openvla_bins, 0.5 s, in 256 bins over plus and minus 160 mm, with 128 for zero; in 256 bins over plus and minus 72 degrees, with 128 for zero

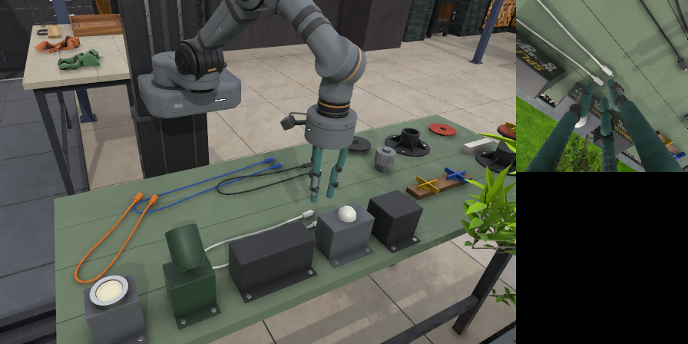R 142 45 809, -3 84 55, -41 -51 75, 34. Base. Camera 1391, 4 -83 -55

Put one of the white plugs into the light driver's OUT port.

128 144 138 128 128 128 68 128 128 128
